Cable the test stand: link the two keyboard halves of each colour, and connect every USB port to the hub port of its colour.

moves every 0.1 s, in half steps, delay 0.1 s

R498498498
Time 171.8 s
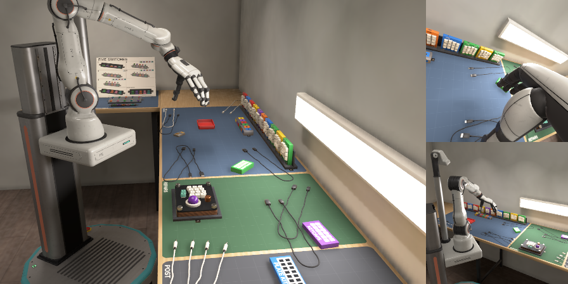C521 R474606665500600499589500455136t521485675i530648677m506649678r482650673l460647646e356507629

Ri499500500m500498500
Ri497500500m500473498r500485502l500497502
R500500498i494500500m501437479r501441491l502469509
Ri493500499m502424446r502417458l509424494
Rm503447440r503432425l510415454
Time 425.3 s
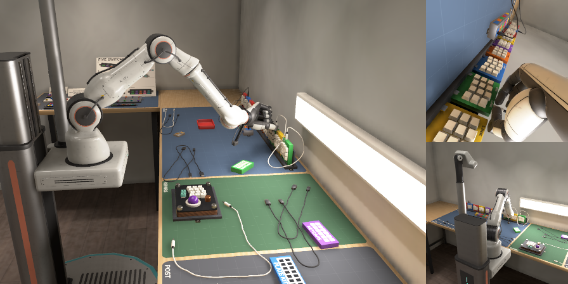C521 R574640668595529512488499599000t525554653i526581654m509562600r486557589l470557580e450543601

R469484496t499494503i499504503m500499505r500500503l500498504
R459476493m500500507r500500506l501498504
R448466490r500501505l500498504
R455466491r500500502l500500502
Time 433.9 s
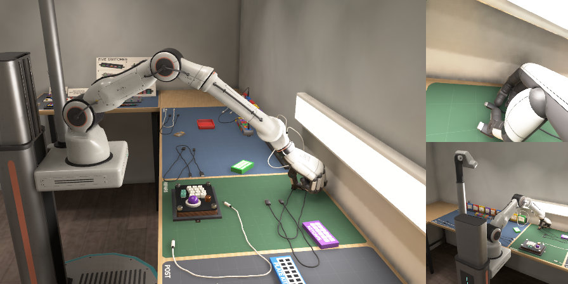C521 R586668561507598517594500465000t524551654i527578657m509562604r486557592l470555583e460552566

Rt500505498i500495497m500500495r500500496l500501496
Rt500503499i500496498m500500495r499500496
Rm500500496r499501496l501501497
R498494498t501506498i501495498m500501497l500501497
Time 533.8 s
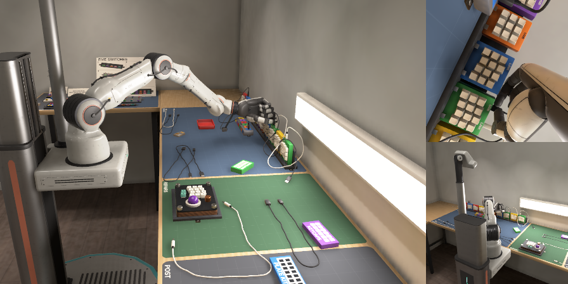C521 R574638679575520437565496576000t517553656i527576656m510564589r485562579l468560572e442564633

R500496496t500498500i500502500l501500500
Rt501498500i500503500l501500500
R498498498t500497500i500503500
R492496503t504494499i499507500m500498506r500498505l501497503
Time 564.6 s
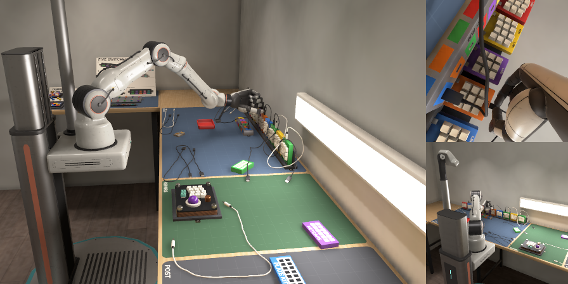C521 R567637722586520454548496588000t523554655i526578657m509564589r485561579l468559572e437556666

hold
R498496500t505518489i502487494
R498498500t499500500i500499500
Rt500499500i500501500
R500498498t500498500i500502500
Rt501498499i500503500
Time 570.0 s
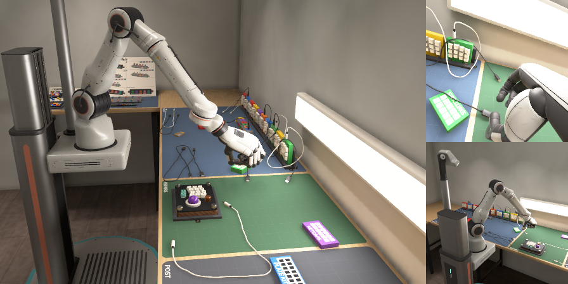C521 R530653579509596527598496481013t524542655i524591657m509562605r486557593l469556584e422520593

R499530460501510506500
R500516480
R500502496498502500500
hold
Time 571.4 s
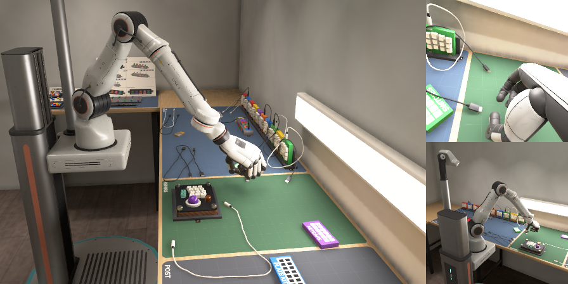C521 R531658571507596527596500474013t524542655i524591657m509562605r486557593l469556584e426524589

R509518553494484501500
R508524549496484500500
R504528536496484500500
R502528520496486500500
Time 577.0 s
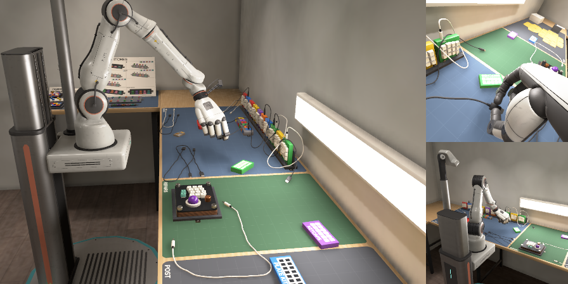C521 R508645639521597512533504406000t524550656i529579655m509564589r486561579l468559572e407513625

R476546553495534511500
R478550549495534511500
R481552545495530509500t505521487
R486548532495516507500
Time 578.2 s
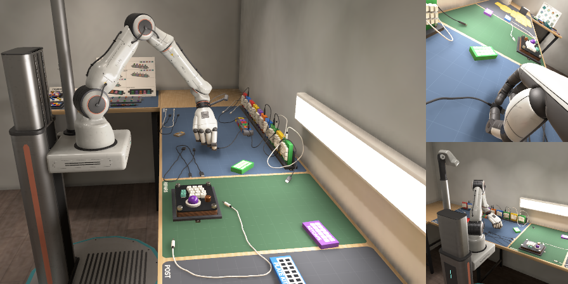C521 R501663653514599500504500400000t527551654i526580656m509564588r486562579l469560572e425527644

R500498496
Ri501494497m500500501
hold
hold
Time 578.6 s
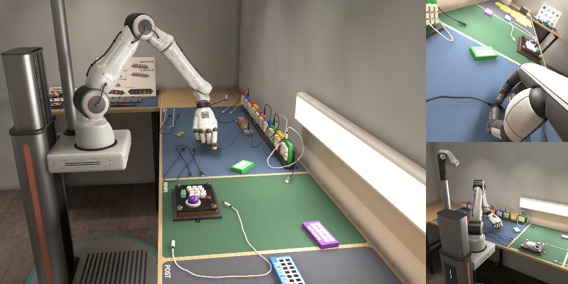C521 R501663653514599500504500400000t527551654i526581657m509564588r486562579l468559572e425527644

R498516498
R498530498
R498526498t500509495r499500500
R500512498t500510495
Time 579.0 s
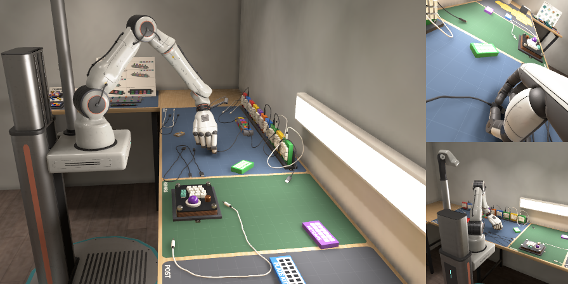C521 R501667653514599500504499400000t527551654i526581656m509564589r486562579l468559572e426528645

Rt500509495
R498504498t501510495i501493498
Rt501512494i501491497
Rt501514493i502489496
Rt501511494i502491496
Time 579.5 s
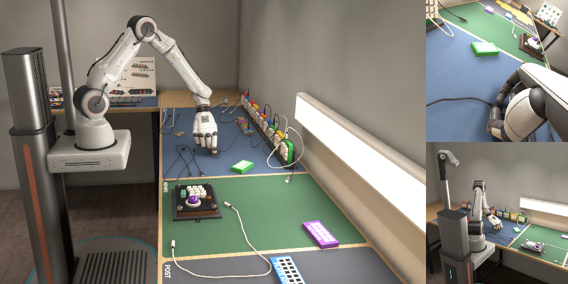C521 R501667653514599500504500400000t526552654i526581656m509564589r485562579l468559572e427529645

Rt500504498i500497499
Rt500499500i500501500
Rt500498500i500502500
Rt500498500i500502500
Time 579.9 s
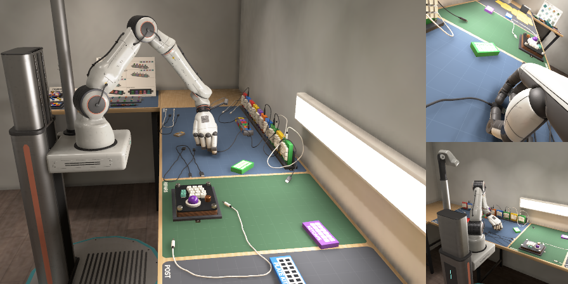C521 R501668653514599500504500400001t526551653i526582656m509564589r485562579l468559572e427529645

Rt500497500i499502500
Rt500494500i499506500m500499503r500499502l500499502
Rt499492501i499508501m500499508l502496504
Rt499495501i499508501m500499508r500497508l501499506
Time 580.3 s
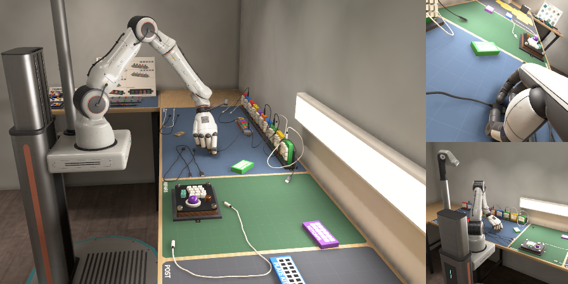C521 R501668653514599500504500400008t526546653i525587656m509563591r485561580l468558573e427529645

Rt499498501i499506501m500500509r500498505l502498505
Rt499500501m500499508r500498509l501499508
Rt498500501m500499507r500499507
Rm500500503r500499506l501500505
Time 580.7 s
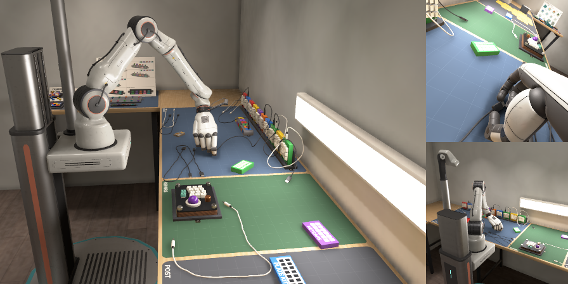C521 R501668653514599500504500400014t525542655i524593656m509562603r486558589l469555581e427529645

R498492496m500500502
R498484496t500503499i500498499m499500500l501500500
R500474498t501509497i501491497m500500496r500500497l501501497
R500472498t502511495i502489495r500500496
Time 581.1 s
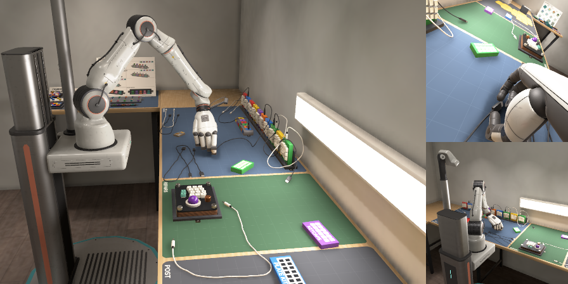C521 R501666653514599500504500400012t524544654i524593656m509562605r486557593l470555584e426528645

R498480498t501504498i501495498m500500495r500500496l501501496
Rt500498501i500500501m500500496r500500496l501501496
Rt499490504i499506504m500500503r500500503l500500503
Rm500500503r500501505l501498504
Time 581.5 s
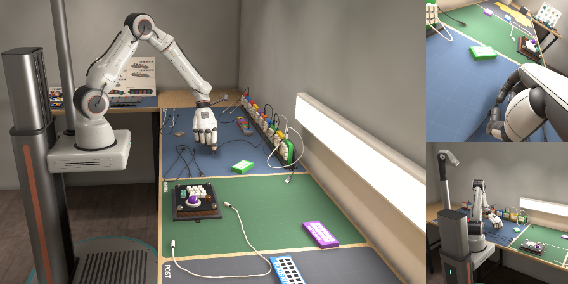C521 R501663653514599500504500400004t525549653i525587654m509562598r486557588l470557579e425526644

R500498498m500500503
Rt500499500i499500500m500500503r500500502l500500502
R500486498502496498500t500497500i499502500
R498472500503490496500t500498500m500500503
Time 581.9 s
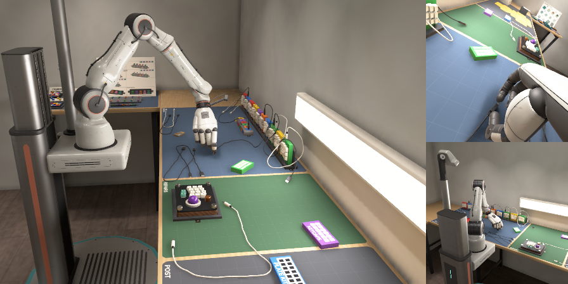C521 R501663653514599500504500400012t524542655i524591657m509561603r486558593l470555584e425527644

R498470500505480495500i500502500
R498480498506470497500
R498486498506464497500
R498486500506462497500
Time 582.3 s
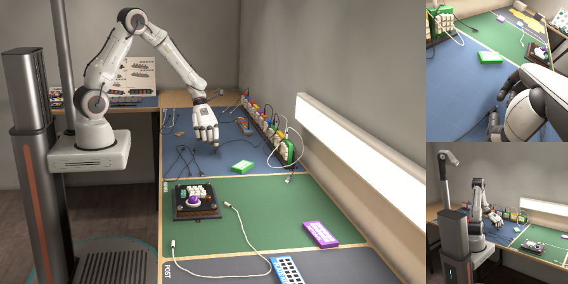C521 R501658654516599507522503403016t524540655i524593657m509561605r486557594l470556585e419521639

R498488500506462497500
R498488498506464497500
R498490498508464497500
R500490500508464497500
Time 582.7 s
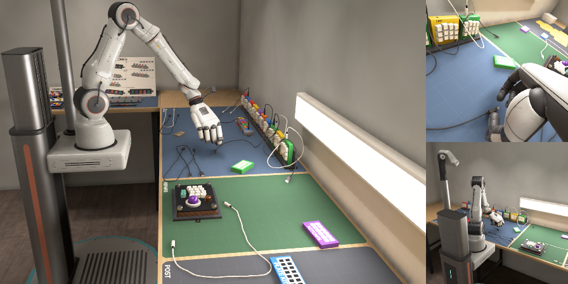C521 R501655655514598515549507413016t524540655i524593657m509561605r486557594l470556585e412516633

R500490500508464497500
R500490502508464497500
R500490500508464497500
R500490500508464497500
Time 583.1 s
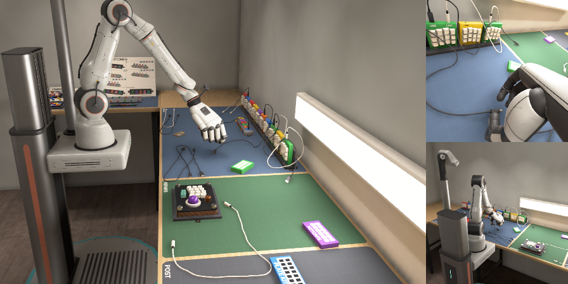C521 R501654656510597524571510431016t524540655i524593657m509561605r486557594l470556585e407513627

R500490500508464497500
R500492502508464497500
R500492502508464497500
R502492502507464495500
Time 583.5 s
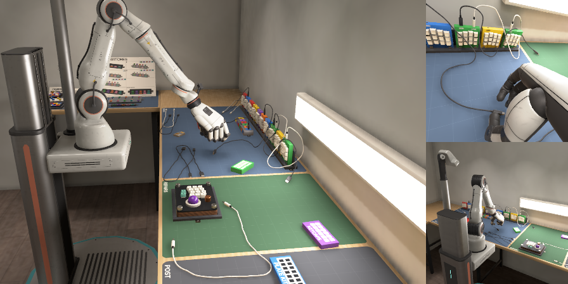C521 R501652657503595531588512454016t524540655i524593657m509561605r486557594l470556585e403511622

R502492500507464495500
R500492502508464497500
R502490502508464497500
R502492502508464497500
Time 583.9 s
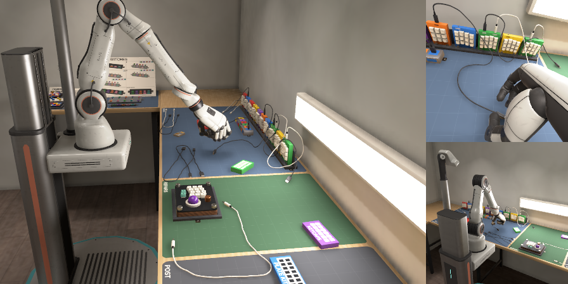C521 R501651658496593536597512481016t524540655i524593657m509561605r486557594l470556585e404511619

R502492502508464497500
R502492502508464497500
R504494503508464497500
R502496504508464497500
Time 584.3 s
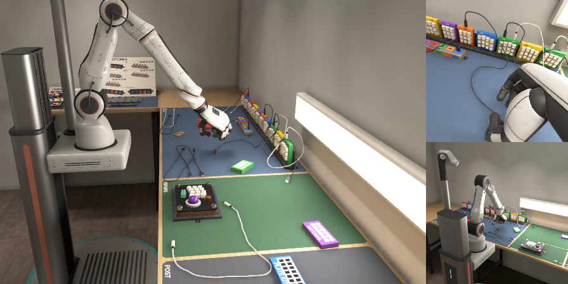C521 R501650659487592538599510510016t524540655i524593657m509561605r486557594l470556585e408512616

R502496504508464497500
R502494502508464497500
R502496502507464495500
R500496504507464495500
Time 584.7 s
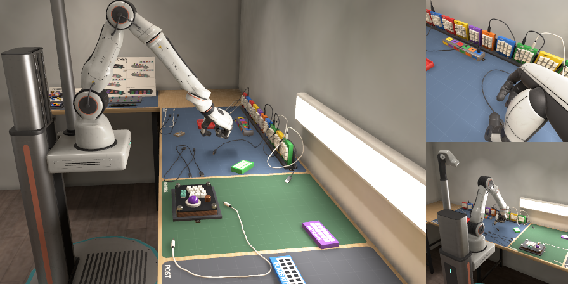C521 R501649660478590537592507538016t524540655i524593657m509561605r486557594l470556585e414514614

R500496504505464495500
R502496504505464495500
R500496504505464495500
R500496504505464495500
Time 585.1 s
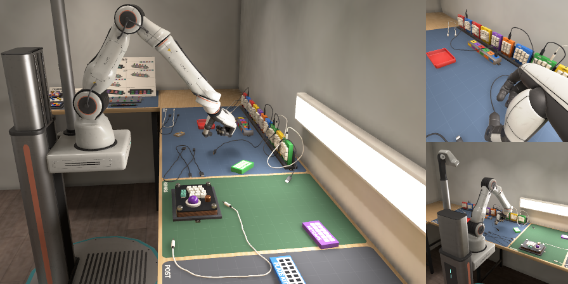C521 R501649661471590533578502562016t524540655i524593657m509561605r486557594l470556585e422518613

R500496504505464495500
R500498504503464496500
R498498504503464496500
R498498504503464496500
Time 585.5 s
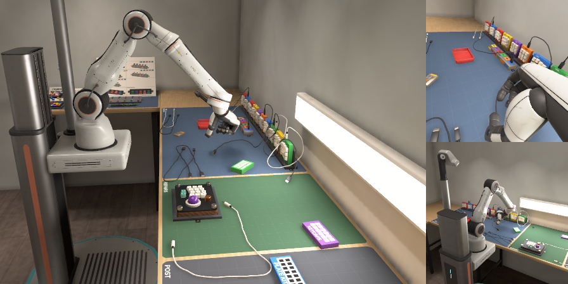C521 R501649661466590527558497581016t524540655i524593657m509561605r486557594l470556585e429523613

R500498504503464494500
R500496504501464494500
R498496504502464496500
R498498504502464496500
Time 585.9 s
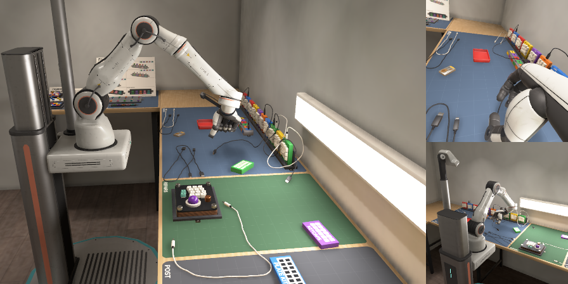C521 R501648662464592518533494594016t524540655i524593657m509561605r486557594l470556585e436527614

R498500504501464494500
R498498504499464494500
R498498502499462494500
R498498504500462496500
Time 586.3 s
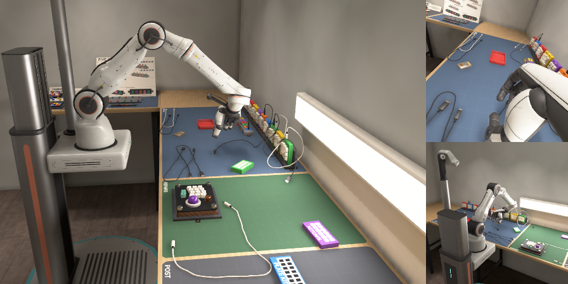C521 R501648662465593508505493600016t524540655i524593657m509561605r486557594l470556585e441532616

R498498504500464496500
R498498504498464496500
R496498502498464496500
R497500504498464496500
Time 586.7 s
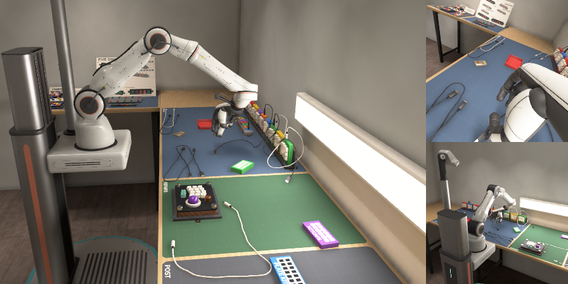C521 R501648663467594497476495597016t524540655i524593657m509561605r486557594l470556585e446537620

R498500504498464496500
R498500504496462497500
R498500502496462497500
R496500502496464498500
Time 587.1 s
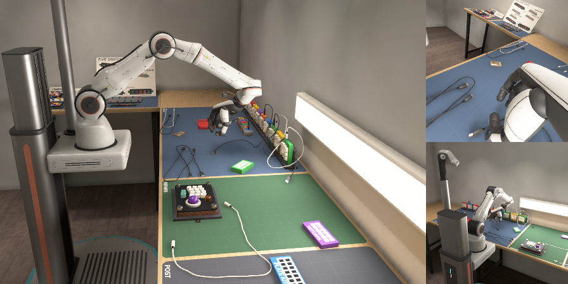C521 R501649663472595486450498586016t524540655i524593657m509561605r486557594l470556585e449542626

R497500504496464498500
R496500502494462499500
R496500502494464501500
R496500502492464501500
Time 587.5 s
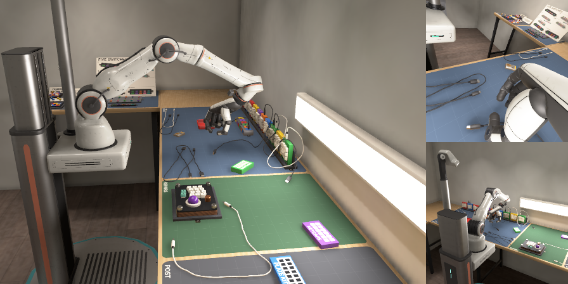C521 R501649663479595476427502569016t524540655i524593657m509561605r486557594l470556585e450547632

R496502502492464501500
R497502504492464501500
R496502502492464501500
R496502502490462503500
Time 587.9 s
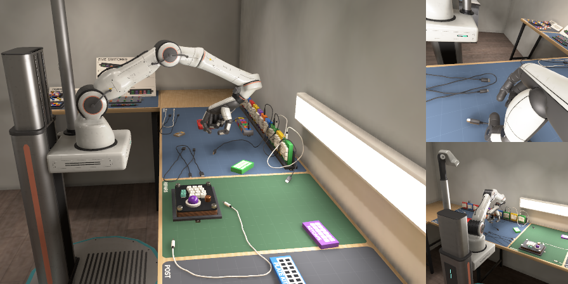C521 R501649664486593466411504546016t524540655i524593657m509561605r486557594l470556585e451552639

R496504500490464503500
R498504500490464503500
R496504500489464505500
R496506502489466507500
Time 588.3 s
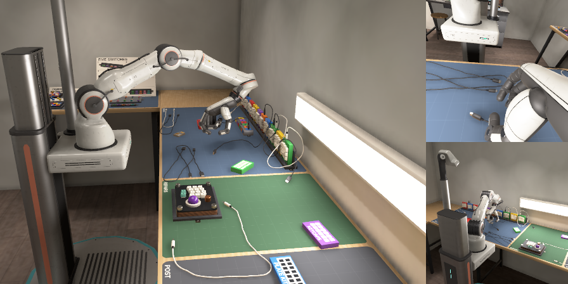C521 R502650664495590457402504519016t524540655i524593657m509561605r486557594l470556585e451557646

R496514502491474505500
R498524502493482505500
R498520500494490503500
hold
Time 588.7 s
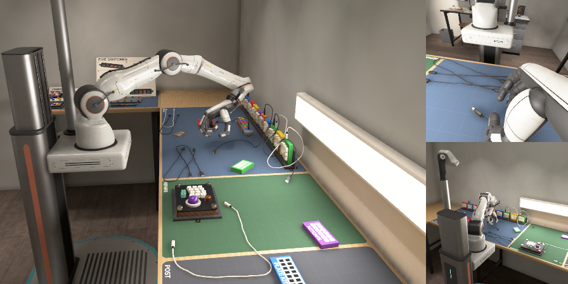C521 R502654665499587450400499502016t524540655i524593657m509561605r486557594l470556585e451563652

hold
hold
hold
R499510478500512500500t500502500i500499500
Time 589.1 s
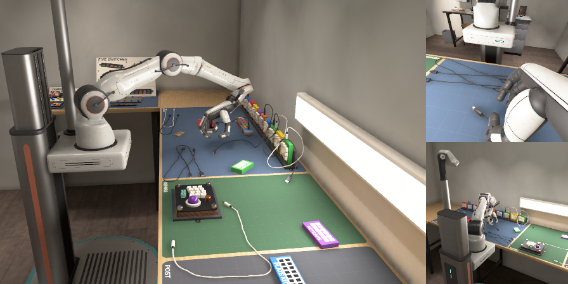C521 R502654665499586450400500501016t524540655i524593657m509561605r486557594l470556585e451564653

R501522458500524500500t500504499i500497499m500500498r500500499l500500499
R504532447502528500500t500502500i500498500m500501500r500500501l501500500
R501536456502526500500t500502499i500498499r500500499
R500536468500526500500t500503499i500496499m500500497r500500497l501500497
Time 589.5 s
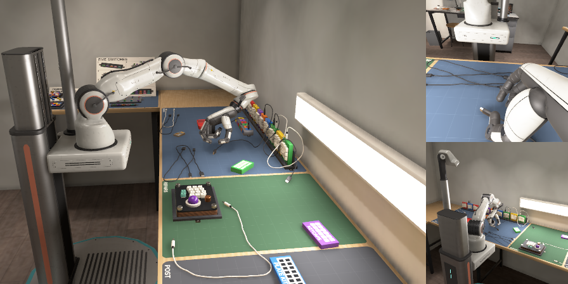C521 R502660656491587451402500517012t524543654i524591656m509562604r486557594l470556584e454565648

R502534482500524498500t501506498i501494498m500500495r500500496
R501526490502514498500t500498501i500501501m500500502r500500501l500500501
R498518496m500500503
R498512498r500500503
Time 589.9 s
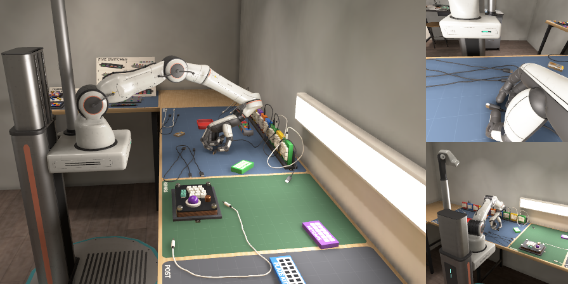C521 R502667653485587452405500531009t525545654i525589656m509562603r486557592l470556583e457568643

R500508498500500500500m499500501
R500504498
Rm500500501
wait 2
R498502498i499500501
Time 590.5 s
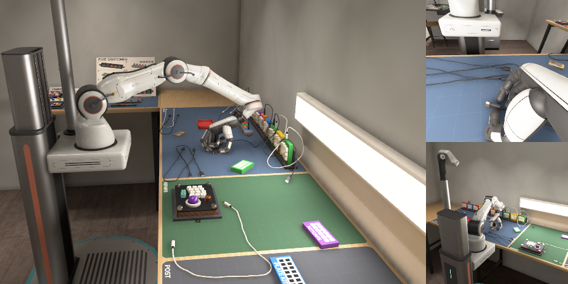C521 R502668653485587452405500531012t525543654i525591656m509562605r486557594l470556585e458570643

R498500498t499498501
hold
Rt499502501i500498501
Rt500505500i501495500
hold
Ri500495500
Rt499502500i500495500
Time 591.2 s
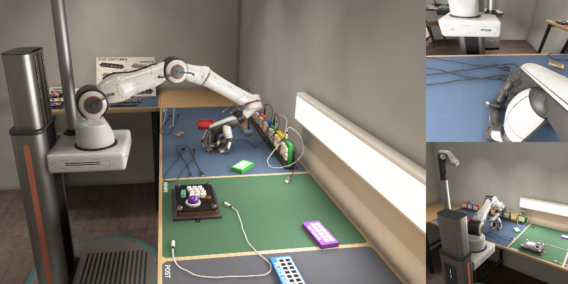C521 R502668653485587452405500531007t525546654i525587656m509562605r486557594l470556585e458569643

Rt499502500i500495500
Rt499503500i500495500
Rt499503500i500495500
Rt499504500i500495500
